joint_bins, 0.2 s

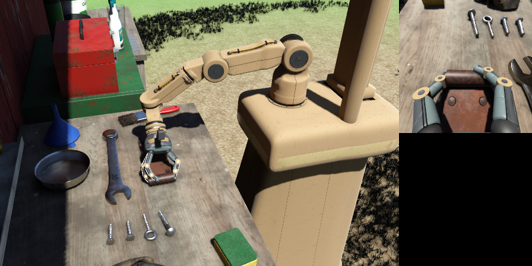R joints 9 90 38 -100 -86 163, 473 117 901, 3 78 -62, 99 4 10, 44, tips 0 -31 121, 10 20 122, -10 35 122. Torso joints 538. Camera 585 923 1612, -21 -79 -57, -97 26 0

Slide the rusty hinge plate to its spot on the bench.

128 127 129 128 128 127 71 128 128 128 128 128 128 128 128 128 128
